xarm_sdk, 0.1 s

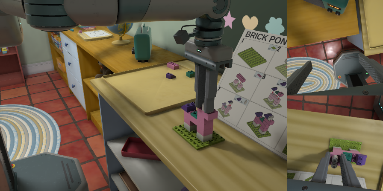R 532 -694 119, 0 0 -100, -2 100 0, 27. L 490 182 317, 0 0 -100, 0 -100 0, 128. Base. Camera 133 -1222 442, 36 84 -41, 91 -41 -5
right.set_servo_cartesian([531.9, -694.0, 118.6, 179.9, 0.1, -179.0])
right.set_gripper_position(181)
left.set_servo_cartesian([489.8, 182.3, 316.9, -179.9, 0.2, 0.0])
left.set_gripper_position(850)
base.move(0.0, 0.0, 0.0)

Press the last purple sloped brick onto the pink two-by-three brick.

right.set_servo_cartesian([531.9, -693.9, 122.0, 180.0, 0.1, -178.9])
left.set_servo_cartesian([489.0, 183.1, 317.2, -180.0, 0.1, 0.0])
